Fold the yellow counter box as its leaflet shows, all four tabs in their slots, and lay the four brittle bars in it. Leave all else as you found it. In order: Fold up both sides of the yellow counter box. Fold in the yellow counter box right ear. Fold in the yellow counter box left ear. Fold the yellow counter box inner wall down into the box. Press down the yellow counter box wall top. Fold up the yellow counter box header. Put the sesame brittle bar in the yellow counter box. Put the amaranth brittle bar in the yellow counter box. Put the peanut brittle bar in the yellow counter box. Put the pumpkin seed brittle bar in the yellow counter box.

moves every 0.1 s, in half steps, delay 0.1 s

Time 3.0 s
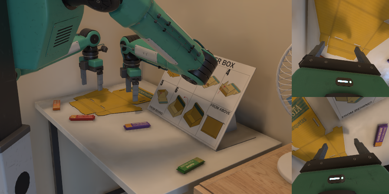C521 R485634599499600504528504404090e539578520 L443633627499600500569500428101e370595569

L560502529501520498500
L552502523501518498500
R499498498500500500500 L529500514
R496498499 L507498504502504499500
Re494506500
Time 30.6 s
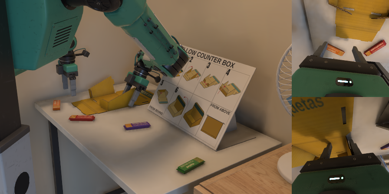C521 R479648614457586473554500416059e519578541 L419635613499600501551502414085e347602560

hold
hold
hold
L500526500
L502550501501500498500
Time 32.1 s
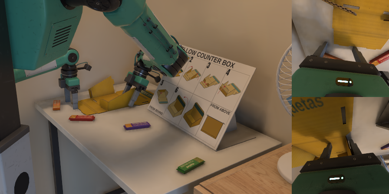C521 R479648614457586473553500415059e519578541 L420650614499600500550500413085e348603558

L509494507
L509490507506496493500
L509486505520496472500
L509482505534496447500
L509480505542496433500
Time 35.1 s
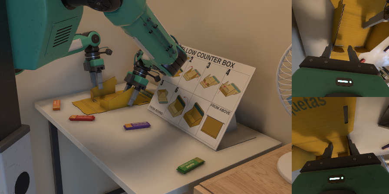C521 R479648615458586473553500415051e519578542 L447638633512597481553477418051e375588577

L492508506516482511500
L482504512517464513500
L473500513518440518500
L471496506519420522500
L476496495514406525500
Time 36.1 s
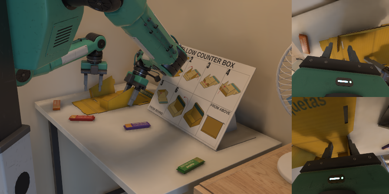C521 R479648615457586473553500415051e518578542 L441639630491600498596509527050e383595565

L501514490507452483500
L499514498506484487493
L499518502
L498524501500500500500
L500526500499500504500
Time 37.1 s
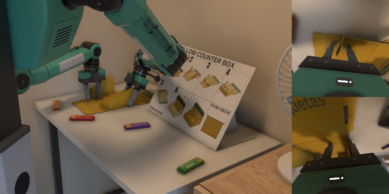C521 R479648615457586473553500415051e518578542 L442647628500600501584500554043e383600555

L512446489500502500512
L520434472
L520442458500500500527
L503466451501500498500e489514478
L484488452502500494532e457524482
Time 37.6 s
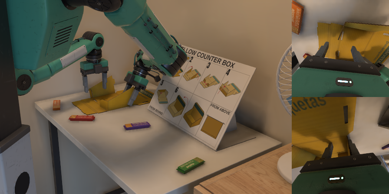C521 R479648615457586473553500415051e518578542 L446634621500600501584499554082e386600553

L470504450502500494500e447528473
L471508456502500494500e460524466
L481506472
hold
L498500501500500500500
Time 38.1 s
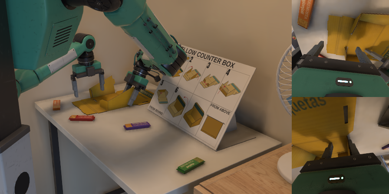C521 R479648615458586473553500415051e518578542 L441635610504600503584495553108e376606545

hold
L498504501
L496524501
L494546500501500498500
L494552500
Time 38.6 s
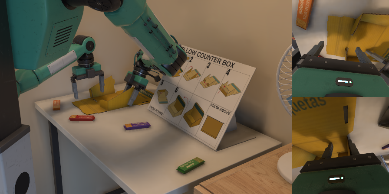C521 R479648615457586473553500415051e518578542 L440638611504600503584495553108e376606545

L496548501503500497500
L498540501
L499532502
L503518503
L507506504
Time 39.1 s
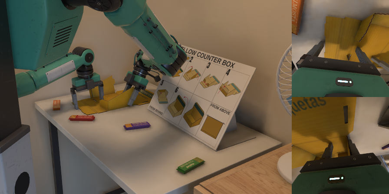C521 R479648615458586473553500415051e518578542 L440649611505600504584493553108e373608542

L509506507
L510504507
L509498507504500493500
L505494504507500490500
L503488503511500482500
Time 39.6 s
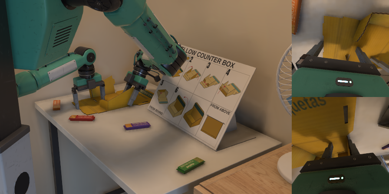C521 R479648615458586473553500415051e518577542 L441649612506600504584493553109e375607543

L503480503512500479500
L503474503515500475500
L505470504516500473500
L507470504516500471500
L510470507518500474500e472510475
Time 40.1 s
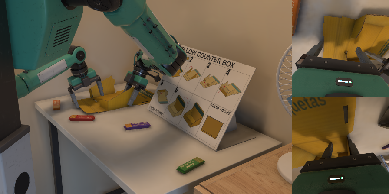C521 R479648615458586473553500415051e518578542 L441644612523596515581472551110e369610536

L518472511515500475500
L523476513512500479500
R493518490 L522484510509500484500
hold
hold
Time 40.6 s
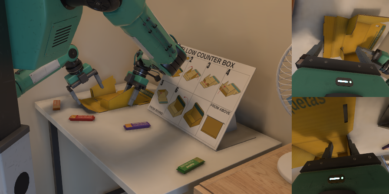C521 R479648616458587474553499415050e518577542 L442638613536591523577458548110e364612532

hold
L513492506505502491500
L512484508507502490500
L518484511507502490500
L520488512
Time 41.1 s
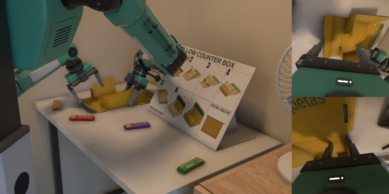C521 R479648616458587474553500415050e518577542 L443637613537590523577456547110e364612533

L520492512
L512498508504502495497
L481502493503510503500
L450502480507522510494
L438500485518550518500
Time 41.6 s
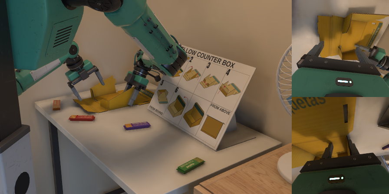C521 R479648616458587474553500415050e518577542 L442635613536591522580458542101e364611534

L444498499529578521494
L452500509537592523500
L456502510538592521495
L455502512538592521500
L455502512538592521494
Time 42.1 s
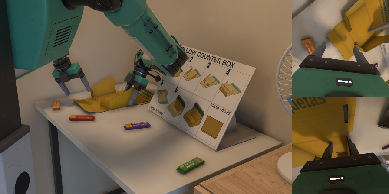C521 R479648616458587474553500415050e519578542 L428636614534591523590475465090e340608545

L457502511537592523500
L459502511533586522500
L475500507521556512500
L491500502
hold
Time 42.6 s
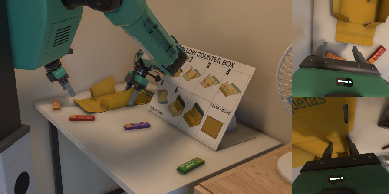C521 R479648616458587474553500415050e519578542 L419636616536590524550503413084e319597558

hold
L500498500500500500500
hold
R495518488 L500512500495500509500
R497518489 L502532499486500521500
R499518489494498498508 L504544501481500530500
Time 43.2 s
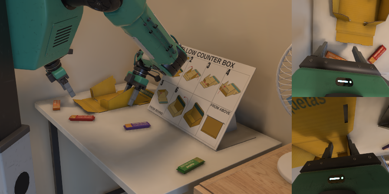C521 R479648616458587474553500415050e519578542 L419637616534591522549503413084e320597558

L504544501484500529500
R498518493497500497500 L502540501488498521500
L500536500
L501524502
L509512505
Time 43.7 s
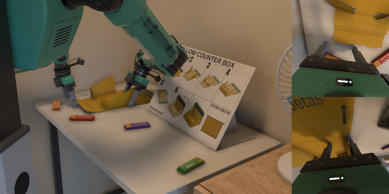C521 R479648615457586473553500415057e519578542 L419648617515598511550502413084e331597564

L514500508508500488500
L512494508522500465500
L510490507534500445500
L512486510538500438500
L513484512531500449506
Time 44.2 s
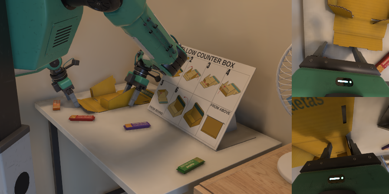C521 R479648615457586473553500415058e519577542 L422649618536590524550503413084e324599556

L518484518520500466500
L523478521509500484511
L525470522500498500500
L526466526491498516503
L527468528483500531500
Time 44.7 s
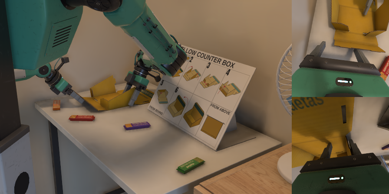C521 R479648615457586473553500415058e519577542 L427643622557574536550503414096e319600550

R495518495 L531468532477500537500
R494518498 L534472535474500540500
R492518498497500497492 L543480539468500539500
L555490542457498536500
R496518493495498496500 L556498539453498533500
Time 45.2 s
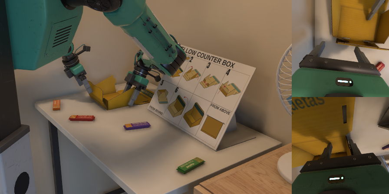C521 R479648616457586474553501415051e518577543 L435636631531593518549501413100e341594572

L547506526456500531500
L532508513468500524500
L515504506484500514500
L504504501
hold
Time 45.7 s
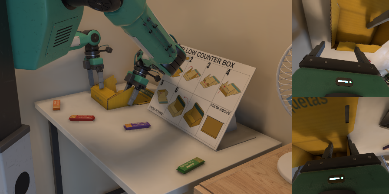C521 R479648617457586474553500415050e518577543 L445637638509599486550484415100e369581586

hold
L506504502496500499476
L512504503491504495460
L515504498490502493460
L508508492491500495475
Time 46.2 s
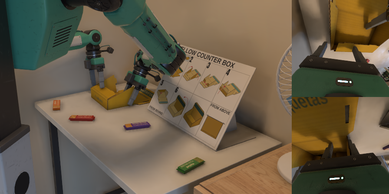C521 R479648617457586474553500415050e518577543 L447637638511598482548479415075e371580586

L505508489
L502508494501500502500
L499510496509498507500
L498512499512494510500
L488510507516482511500
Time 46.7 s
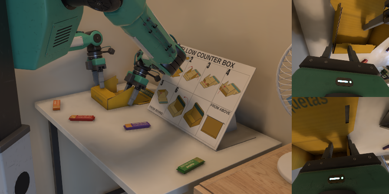C521 R479648617457586473553500415050e518577543 L448638637511598482549478415050e372580586

L477504514519466514500
L468504516521440521500
L466502509520418526500
L469502498515404527500
L479502488510396524500
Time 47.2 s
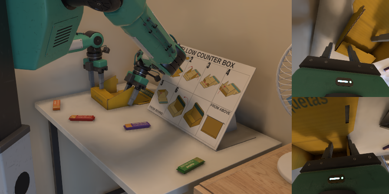C521 R479648617457586474553500415050e518577543 L444638640500600500581500441051e370583583

L488506476504394514500
L496510470501394504500e521522469
L500514469500404492500
L501516475502418484500
L499520483505450483500
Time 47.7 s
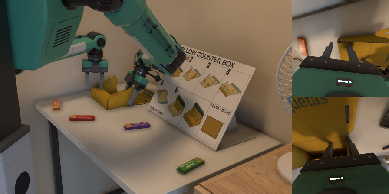C521 R479648617457586473553500415050e518577543 L442639635493600499595507529050e375589575

L498520493506482487493
L497524497
L497530497497500503500
L497530497
L497528497496500505500
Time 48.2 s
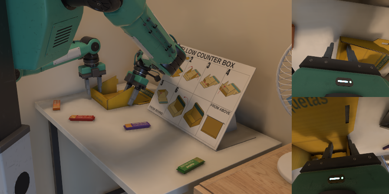C521 R479648617457586473553500415050e518577543 L442644633503600502587497550043e373595569

L495522496
hold
hold
hold
L494504498499500504460
L494504498499500504460
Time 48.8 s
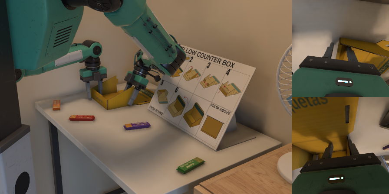C521 R479648617457586473553500415050e518577543 L443647633501600501587499550043e374594569

L492504498499500502461
hold
hold
L494504498
hold
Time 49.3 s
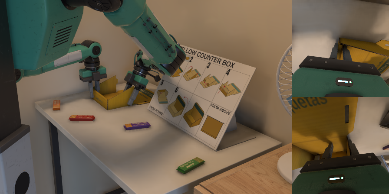C521 R478648617457586473553500415050e518577543 L443647633502600501587498550016e373595569

L496500499
hold
hold
hold
R498506493495500496503 L500506500
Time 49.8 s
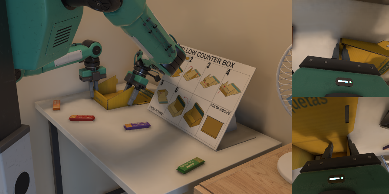C521 R479648617457586473553500415050e518577543 L442647632500600500587500550009e374594569

R498492491497500497520 L498512499
R494476476501504496500 L498514499
R488462455505508495518e545518444
R483456437509508498500e551522429
R473456432508508502512e547518430
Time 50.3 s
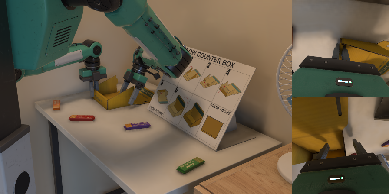C521 R477644612458588476551500414088e523579536 L442647633500600500587500550009e374594569

R468462435505506504500e538514440
R465470440505504504506e527514449
R465482447505502504500
R465494455503502503500 L497516497
R469510468501502502500 L497522497
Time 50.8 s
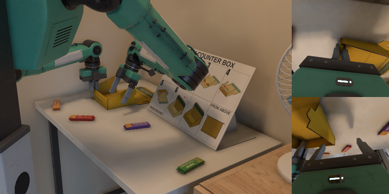C521 R470635595456588484546507412106e533583520 L442647633500600500587500550008e374594570

R477524479 L497530497500500500504
R484532489 L497532497
R492534498502500501500 L497528497500500500504
R494532498500500500503
R493536496
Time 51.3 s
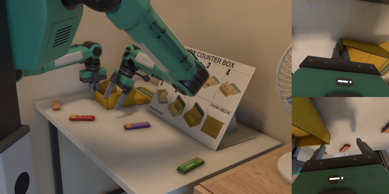C521 R465639590454588487545510411105e533586516 L442648633500600501587500550010e374594569

R493536496
R495530496
R499510498
R504486501
R518466511491500495497
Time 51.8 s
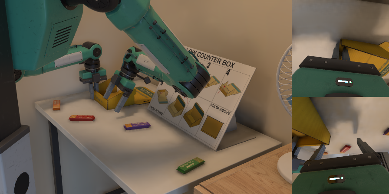C521 R465640590452587489545514412108e533586515 L442649633500600501587499550009e374594569

R531448523495502496495
R537444539494514492500e504478528
R535444562491530489500
R526452586488550484500
R519460603487566480500
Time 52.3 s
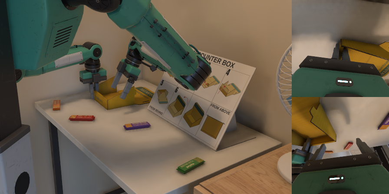C521 R472628599456589488535505407103e535581521 L442649633500600501587500550009e374594569

R519468609486576475500
R525478609484578475497
R536498600486574475500e451476569
R548516588488570478500
R559530571488566478500
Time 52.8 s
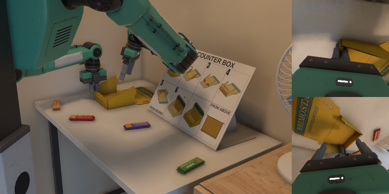C521 R479622627472596499470491405100e525574540 L442649633500600501587500550009e374594569

R563534555489560480500
R563536543491554481500
R563536534492550483500
R556534528492546485500
R550530522494540486500
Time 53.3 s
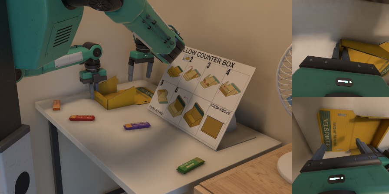C521 R495630642489599499425491435100e517568551 L442649633500600501587500550009e374594569

R527516514496522491500
R510506503499508496500
hold
hold
R500526500 L499512498
